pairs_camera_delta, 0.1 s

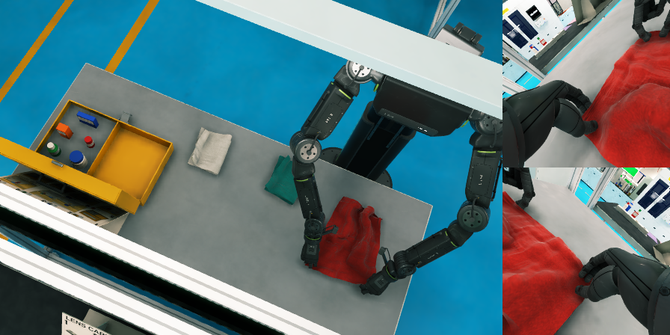R 237 350 1901, 8 38 92, -17 91 -37, 13, tips 13 26 105, 20 52 105, 5 52 105, -8 34 56, -18 33 50. L 434 439 1881, -16 27 95, 69 -66 31, 21, tips 12 -22 104, 20 -57 106, 5 -56 105, -8 -34 55, -18 -33 50. Base. Camera 1894, 6 -37 -93

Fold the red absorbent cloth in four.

R: position x=-1 y=-4 z=-8 grip=+3 thumb thumb_x=+0 thumb_y=-2 thumb_z=+0 index index_x=+0 index_y=+2 index_z=+0 middle middle_x=+0 middle_y=+2 middle_z=+0 ring ring_x=+1 ring_y=+0 ring_z=+0 little little_x=+0 little_y=+0 little_z=+1 | L: position x=+2 y=-4 z=-8 rotation rx=+0.3 ry=+0.1 rz=+0.0 grip=+6 thumb thumb_x=+0 thumb_y=+2 thumb_z=+0 index index_x=+0 index_y=-2 index_z=+0 middle middle_x=+0 middle_y=-9 middle_z=+2 ring ring_x=+0 ring_y=+0 ring_z=+0 little little_x=+0 little_y=+0 little_z=+0 | base forward=+0 left=+0 turn_left=+0.0
